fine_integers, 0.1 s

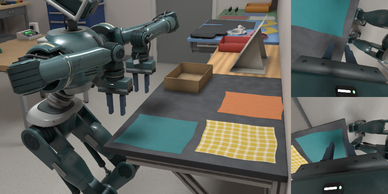R 313 -210 896, -1 0 -100, -100 -1 1, 34. L 314 15 895, 0 0 -100, -100 1 0, 34. Base. Camera 800 -1125 1358, -35 86 -37, 93 37 -4
31341,-20976,89621,22240,-22119,-41,3427,31395,1515,89539,-22115,22299,51,3412,0,0,0

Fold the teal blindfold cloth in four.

31497,-20964,87974,22238,-22117,-32,3427,31604,1387,87890,-22117,22301,43,3412,0,30,0
